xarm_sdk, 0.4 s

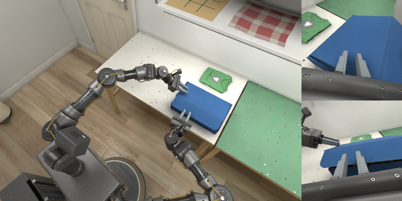R 633 -166 173, 96 22 -16, 22 -98 0, 22. L 771 -62 156, 37 -74 -57, -89 -45 1, 22. Base. Camera 172 -312 1060, 37 35 -86, 67 -75 -1
right.set_servo_cartesian([633.1, -165.9, 172.8, -179.1, -81.0, 11.7])
right.set_gripper_position(173)
left.set_servo_cartesian([770.6, -61.6, 155.8, 179.5, -55.3, -62.9])
left.set_gripper_position(171)
base.move(0.0, 0.0, 0.0)

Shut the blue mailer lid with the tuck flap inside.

right.set_servo_cartesian([640.2, -136.7, 173.0, -179.6, -80.1, 12.9])
left.set_servo_cartesian([770.6, -61.7, 154.1, 179.6, -55.2, -63.1])
left.set_gripper_position(173)
base.move(-0.1, 0.0, 0.0)
